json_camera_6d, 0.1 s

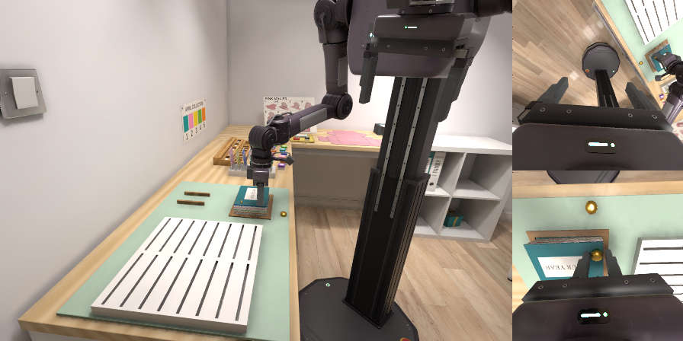R 14 96 855, -3 93 36, -5 36 -93, 28. L 227 -106 411, 3 85 52, -61 -39 69, 110. Base. Camera 465, 3 -93 -36
{"right": {"position": [0.014, 0.096, 0.855], "rotation": [0.998, 0.041, -0.037, -0.049, 0.359, -0.932], "gripper": 0.028}, "left": {"position": [0.227, -0.106, 0.411], "rotation": [-0.790, 0.339, -0.510, -0.612, -0.393, 0.687], "gripper": 0.110}, "base": [0.000, 0.000, 0.000]}

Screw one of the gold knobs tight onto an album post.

{"right": {"position": [0.014, 0.095, 0.855], "rotation": [0.905, -0.131, 0.405, 0.425, 0.329, -0.843], "gripper": 0.028}, "left": {"position": [0.227, -0.106, 0.411], "rotation": [-0.791, 0.338, -0.511, -0.612, -0.393, 0.687], "gripper": 0.110}, "base": [0.000, 0.000, 0.000]}
